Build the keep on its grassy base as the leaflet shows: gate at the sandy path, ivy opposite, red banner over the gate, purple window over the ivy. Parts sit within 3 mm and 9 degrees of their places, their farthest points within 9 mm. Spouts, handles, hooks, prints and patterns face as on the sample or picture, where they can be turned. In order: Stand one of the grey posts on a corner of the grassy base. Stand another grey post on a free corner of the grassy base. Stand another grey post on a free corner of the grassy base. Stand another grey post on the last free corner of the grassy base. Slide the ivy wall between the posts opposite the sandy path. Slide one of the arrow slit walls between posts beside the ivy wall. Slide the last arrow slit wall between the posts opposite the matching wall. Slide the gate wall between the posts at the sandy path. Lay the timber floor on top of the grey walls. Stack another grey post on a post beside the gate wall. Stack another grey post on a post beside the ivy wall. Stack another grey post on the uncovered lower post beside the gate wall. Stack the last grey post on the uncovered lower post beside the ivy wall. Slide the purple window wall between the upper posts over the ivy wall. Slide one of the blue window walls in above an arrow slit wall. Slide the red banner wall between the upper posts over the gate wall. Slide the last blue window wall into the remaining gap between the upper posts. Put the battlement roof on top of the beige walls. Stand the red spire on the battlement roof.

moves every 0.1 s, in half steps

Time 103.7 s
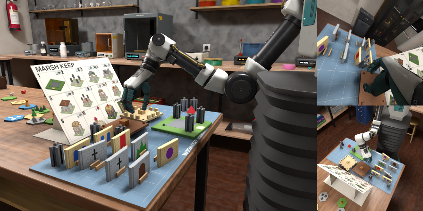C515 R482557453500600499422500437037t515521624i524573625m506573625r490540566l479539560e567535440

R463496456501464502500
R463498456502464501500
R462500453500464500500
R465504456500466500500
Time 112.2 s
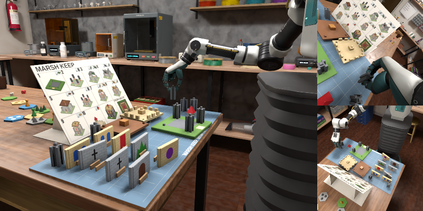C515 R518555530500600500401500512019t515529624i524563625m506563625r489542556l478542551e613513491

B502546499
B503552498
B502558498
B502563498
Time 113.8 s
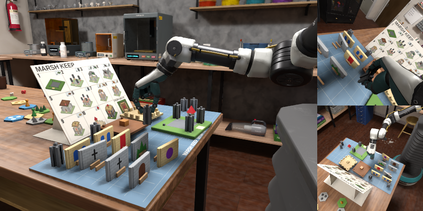C515 R491555443500600500401500514019t515529624i524563625m506563625r489542556l478542551e585513402

hold
hold
hold
hold
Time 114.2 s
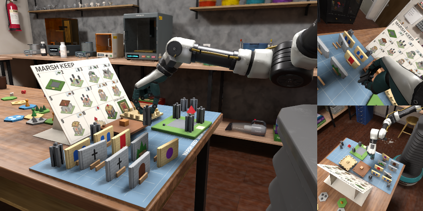C515 R491555443500600500401500514019t515529624i524563625m506563625r489542556l478542551e585513402

hold
hold
hold
hold
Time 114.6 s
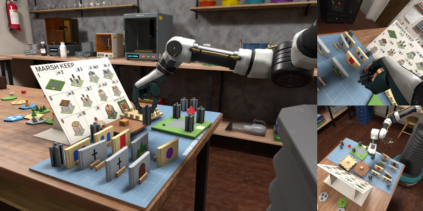C515 R491555442500600500401500514019t515529624i524563625m506563625r489542556l478542551e585513402

R508498515500506500500
R518500532500512500500
R530504553500520500500
R537506565500526500500
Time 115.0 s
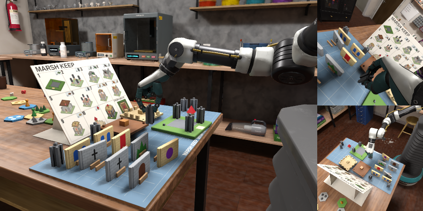C515 R494556449500600499403500523019t515529624i524563625m506563625r489542556l478542551e587510403

R542506575500530500500
R543508580502530501500
R540512575502528499500
R537516565501526498500t501515496i499493498m499491496r500501500
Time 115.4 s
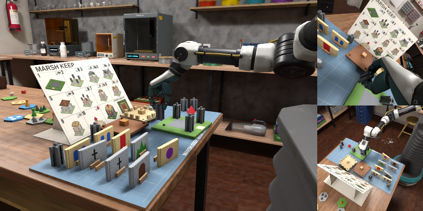C515 R503558466500600500410500543019t515529624i524563625m506563625r489542556l478542551e587507405

R525524543500520500500t501517495i499492498
R511526520502510501500t501515496i499493498
R505516506502504501500t501517495
Rt501514496i499494498m500493497
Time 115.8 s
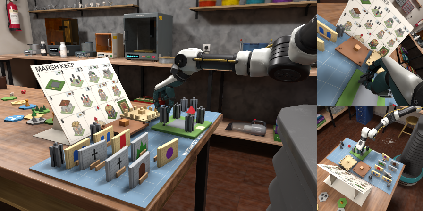C515 R507564473500600499414500552019t515529624i524563625m506563625r490543556l478542551e585510404

R501498496
hold
hold
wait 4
R501494496
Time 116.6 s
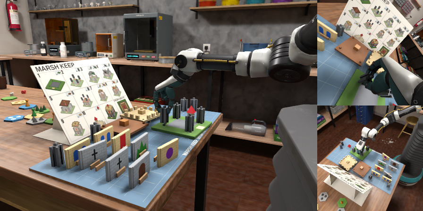C515 R507564473500600500414500552019t515529624i524563625m506563625r490543556l478542551e585510404

hold
hold
hold
R499496498501502498500
R496498499
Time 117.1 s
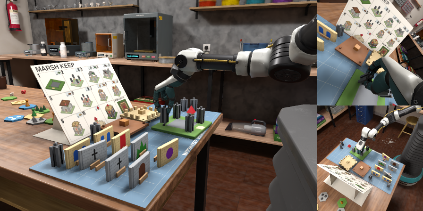C515 R507564473500600500415500552019t515529624i524563625m506563625r490543556l478542551e584510404

R499500498
R501502498
R501502496
R501504496
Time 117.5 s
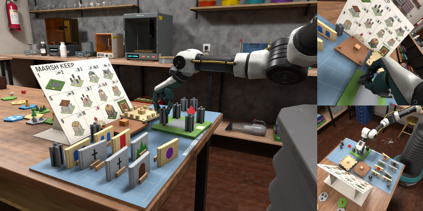C515 R506565473501600500415501552019t515529624i524563625m506563625r490543556l478542551e583511403

R503510497
R503514497
R501512496t501515496m500492497
Rt501517495i499493498m500491497
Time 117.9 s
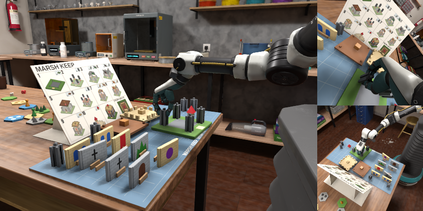C515 R506566473500600500415500552018t515529624i524563625m506563624r490543556l478542551e582512403

Rt501519494i499492497
R503508497t501520493i499491497m499490496
hold
R501508496t502523492i498490497m499488495
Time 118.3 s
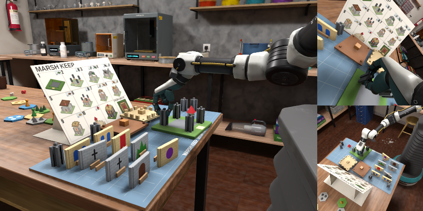C515 R507567473500600500415500552018t515530624i524562625m506563624r490543556l478542551e582512403

R502516494t503528490i498488496m499486494
R504524495t503529489i498487496
R504528495
R504528495m500486494
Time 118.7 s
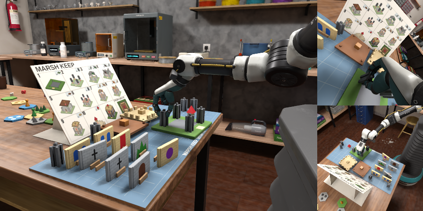C515 R506568473500600501415500552017t515530624i524562625m505562624r490543556l478542551e582512402

hold
R506530495499502498500
hold
hold
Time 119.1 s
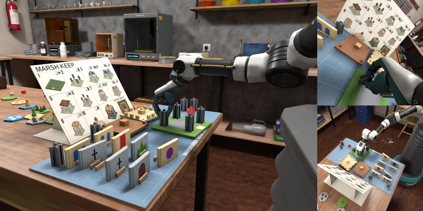C515 R506568473500600502415499553017t515530624i524562625m506562624r490543556l478542551e581513402

R504530495
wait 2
R504520495t503526490i498489496m500489495l500500501
R503510497t501512496i499498499m500497499r500500503
R503504497t500496500i500507501m500507501r501496506l501499504
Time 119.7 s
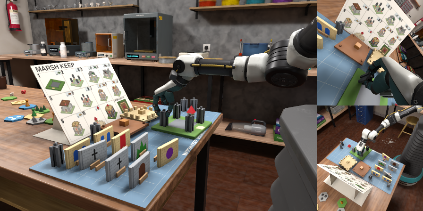C515 R506568473500600501415500553017t515530624i524563625m507563624r490543557l478542552e582513402

R501496496t500491501i500510501m500510501r501496507l501498505
R501494498t500490501i500510501m500510501r500498506
R499490498t499490501i500506500
R499480496t500497500i500502500m500502500l500500502
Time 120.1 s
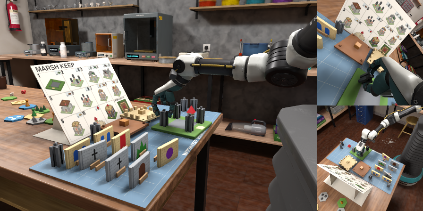C515 R506568473501600500415501553038t515521624i524573626m506573625r490540564l479540556e582512402

R501472496r500500502
R500456494i500499500m500499500l500500502
R496448484500498500500t500501500
R486456454
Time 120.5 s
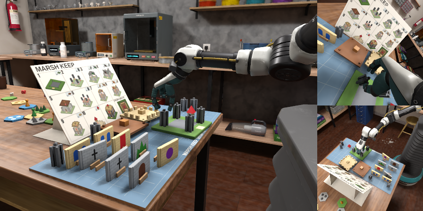C515 R506560472501600501415500553038t515520624i524573626m506573625r490540566l478540559e586508405

R473474421500496500500l500499501
R468488403500494500500
R465494400l501499501
R465498400498496501500
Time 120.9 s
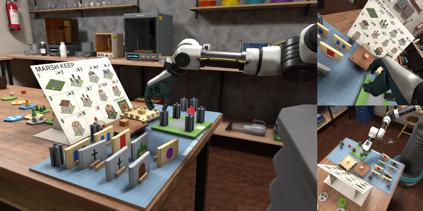C515 R500556453501600501414500550037t515521624i524573625m506573625r490540566l478539560e591510403

R465500400498494501500
R466500402498494499500
R466500402498496499500
R466502404500496500500
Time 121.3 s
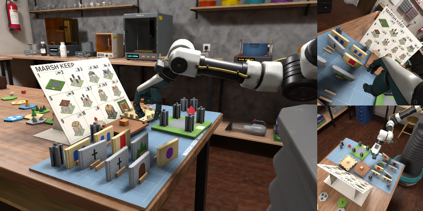C515 R492557432500600500412500547037t515521624i524573625m506573625r490540566l479539560e588522394

R469508414500494500500
R479516437
R487522465
R494516484
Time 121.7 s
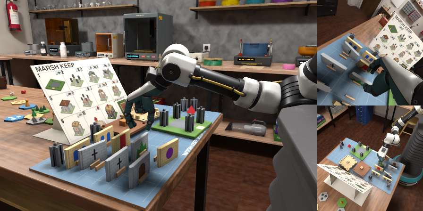C515 R487561418501600500411500545037t515521624i524573625m506573625r490540566l479539560e582533382

hold
hold
hold
R501498498
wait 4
R500498500
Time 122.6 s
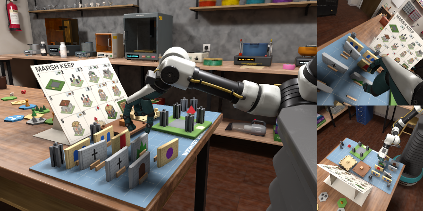C515 R487562418500600500411501545037t515521624i524573625m506573625r490540566l479539560e582533381

hold
hold
hold
R501508496
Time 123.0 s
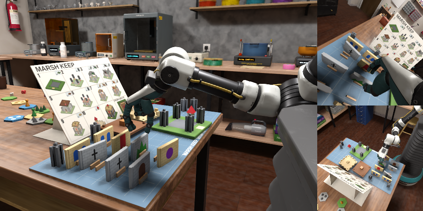C515 R487562418500600500411500545037t515521624i524573625m506573625r490540566l479539560e582533381

R501522496500498500500
R501532498
R499534498
R499528498
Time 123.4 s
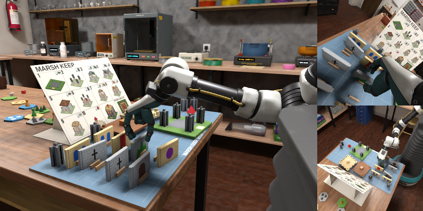C515 R487569418501600500410501544037t515521624i524573625m506573625r490540566l479539560e582535378

R501516498
R501506498
hold
hold
hold
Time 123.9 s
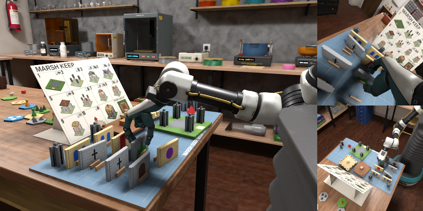C515 R487571418501600500410501544037t515521624i524573625m506573625r490540566l479539560e582536377

Rt500512500i500488500m500488500
hold
Rt500512500i500487500m500488500
Rt500504500
